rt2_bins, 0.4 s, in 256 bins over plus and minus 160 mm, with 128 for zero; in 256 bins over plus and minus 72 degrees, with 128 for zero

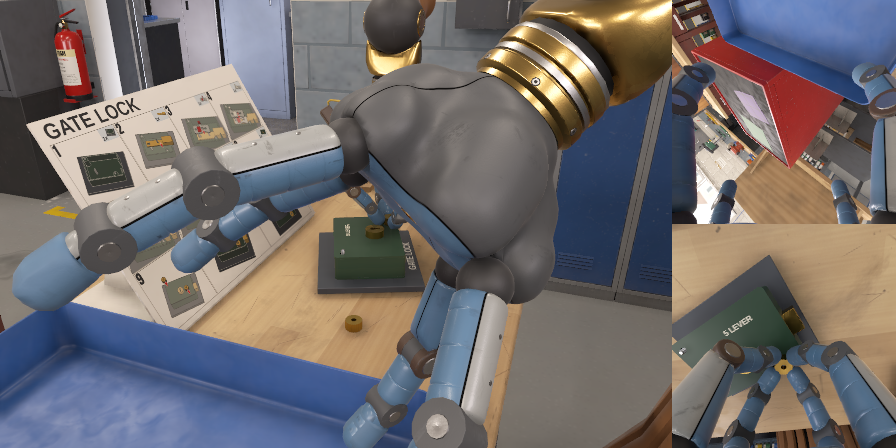R 525 -111 915, 0 0 -100, -94 -35 0, 18, tips 0 -18 178, 18 0 177, 0 19 178, -20 0 178. L 586 481 1090, 69 32 -64, -49 -45 -75, 195, tips 0 110 179, 110 0 179, 0 -110 179, -110 0 179. Base. Camera 517 700 1274, 10 -90 -42, -99 -10 -2

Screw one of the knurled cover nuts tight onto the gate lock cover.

0 128 128 128 128 128 99 252 128 129 127 126 128 127 128 126 127 130 128 127 128 128 128 128 128 128 0 128 128 128 128 128 128 128 128 128 128 128 128 128 128 128
